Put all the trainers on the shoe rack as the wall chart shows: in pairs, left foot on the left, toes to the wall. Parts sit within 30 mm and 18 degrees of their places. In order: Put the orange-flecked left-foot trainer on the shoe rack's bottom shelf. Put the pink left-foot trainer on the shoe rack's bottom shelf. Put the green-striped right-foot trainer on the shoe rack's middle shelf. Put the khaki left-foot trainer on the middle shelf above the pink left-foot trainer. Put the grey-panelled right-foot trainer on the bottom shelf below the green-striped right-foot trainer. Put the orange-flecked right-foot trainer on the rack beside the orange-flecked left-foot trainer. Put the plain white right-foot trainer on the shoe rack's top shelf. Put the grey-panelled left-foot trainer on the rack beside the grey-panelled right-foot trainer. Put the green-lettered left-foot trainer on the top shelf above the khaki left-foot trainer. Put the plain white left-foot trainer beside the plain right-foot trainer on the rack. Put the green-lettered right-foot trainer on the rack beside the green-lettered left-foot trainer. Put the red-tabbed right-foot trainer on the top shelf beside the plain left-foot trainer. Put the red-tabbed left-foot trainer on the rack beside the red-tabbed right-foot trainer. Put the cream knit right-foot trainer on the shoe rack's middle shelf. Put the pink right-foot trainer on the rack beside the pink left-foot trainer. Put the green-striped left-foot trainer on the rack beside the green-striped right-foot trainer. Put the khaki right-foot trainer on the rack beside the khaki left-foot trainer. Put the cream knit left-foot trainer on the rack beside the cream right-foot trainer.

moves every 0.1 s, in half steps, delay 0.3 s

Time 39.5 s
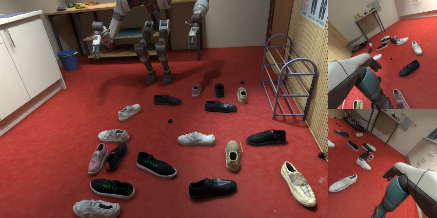C530 R345642757500600500479500402119t521486652i530630654m506630655e338645880 L553655791491600499527503596119t521513652i530370654m506370654e605549909

Le500496498
hold
hold
hold
hold
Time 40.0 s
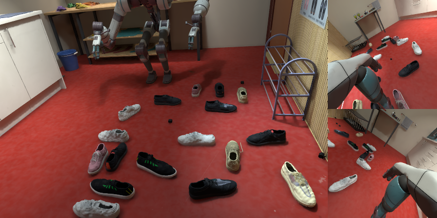C530 R345642757500600500479500402119t521486652i530630654m506630655e338646879 L553655791490600499526503596119t521513652i530370654m506370654e606548909

hold
R500500500 L502502500
hold
hold
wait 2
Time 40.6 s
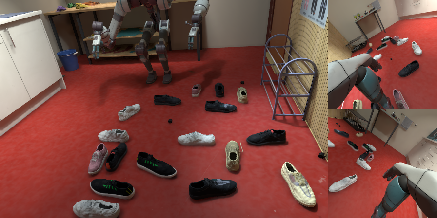C530 R345642757500600500479500402119t521486652i530630654m506630655e338646879 L553655791490600499527503596119t521513652i530370654m506370654e606548909

hold
Re497506497 L502500498e503494493
L502502498e503494493
Le501498496
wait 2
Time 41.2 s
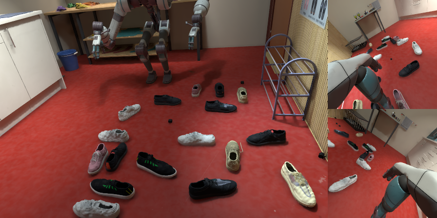C530 R345642757500600500479500402119t521486652i530630654m506630655e338646879 L553655791491600499527503596119t521513652i530370654m506370654e606548908

hold
L500500500
hold
hold
hold
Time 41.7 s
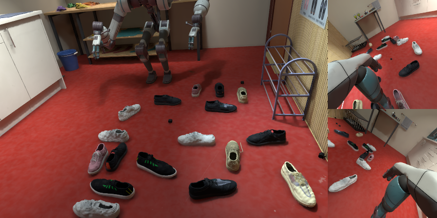C530 R345642757500600500479500402119t521486652i530630654m506630655e337647879 L553655791490600499527503596119t521513652i530370654m506370654e606548908

hold
hold
L502500500
Re497506497 Le501494496
L502502500500502502500
hold
L500500500500500500500
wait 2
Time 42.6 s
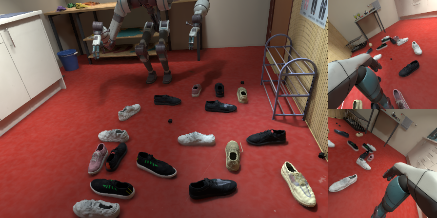C530 R345642757500600500479500402119t521486652i530630654m506630655e337648878 L553655791490599500527503596119t521513652i530370654m506370654e606546907

hold
hold
hold
L502502500
hold
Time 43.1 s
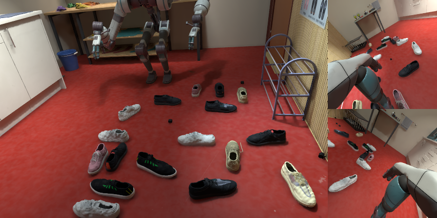C530 R345642757500600500479500402119t521486652i530630654m506630655e337647878 L553655791490599500527503596119t521513652i530370654m506370654e606546907

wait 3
Re495506497 Le496500501
hold
hold
L500500500
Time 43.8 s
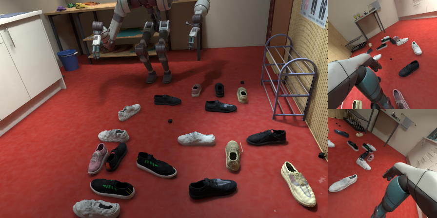C530 R345642757500600500479500402119t521486652i530630654m506630655e337647878 L553655791490599500527503596119t521513652i530370654m506370654e607546907

hold
hold
hold
hold
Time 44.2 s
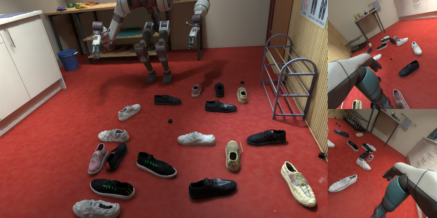C530 R345642757500600500479500402119t521486652i530630654m506630655e336648878 L553655791490599500527503596119t521513652i530370654m506370654e606546907

L502500500
hold
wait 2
L500500500500500502500
Re497508495 Le501494496
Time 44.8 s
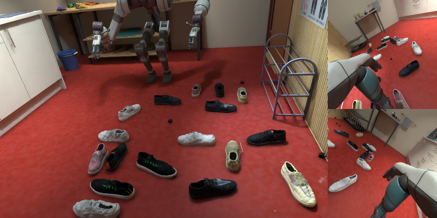C530 R345642757500600500479500402119t521486652i530630654m506630655e336648878 L554656791490599500527503596119t521513652i530370654m506370654e606546906

L502502500
hold
hold
hold
hold
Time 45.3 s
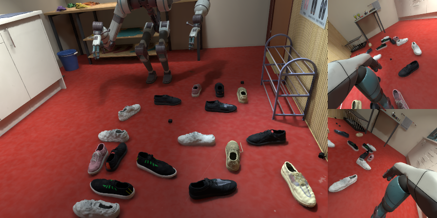C530 R345642757500600500479500402119t521486652i530630654m506630655e336649877 L554656790489599500527503596119t521513652i530370654m506370654e606545906

hold
hold
Re497506497 L502502500e501494494
Le501492494
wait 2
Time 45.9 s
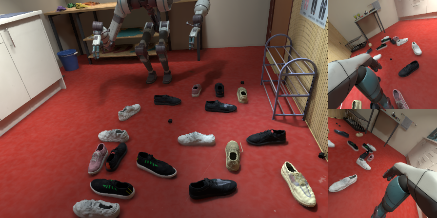C530 R345642757500600500479500402119t521486652i530630654m506630655e336649877 L554656790489599500527503596119t521513652i530370654m506370654e606545906

hold
hold
hold
hold
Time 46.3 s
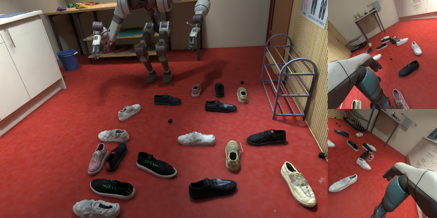C530 R345642757500600500479500402119t521486652i530630654m506630655e335650876 L554656790489599500527503596119t521513652i530370654m506370654e606544905

L502500500500502500500
L502502500
hold
hold
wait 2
